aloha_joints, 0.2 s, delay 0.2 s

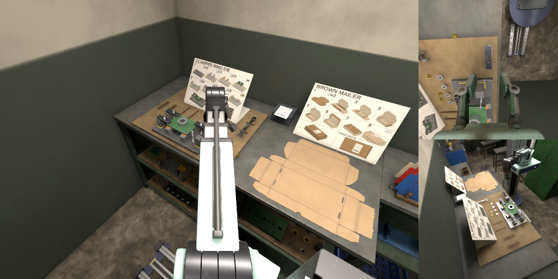R joints 56 101 42 39 0 -101 -55, 345 -441 168, 0 0 -100, 1 100 0, 47. Torso joints 658. Base. Camera 1 102 792, 41 -59 -70, -83 -56 0
[0.980, 1.770, 0.042, 0.039, -0.002, -1.771, -0.968, 0.49, 0.658, 0.000, 0.000, 0.000]

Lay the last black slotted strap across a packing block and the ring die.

[0.982, 1.617, 0.037, 0.033, -0.002, -1.618, -0.974, 0.49, 0.658, 0.000, 0.000, 0.000]
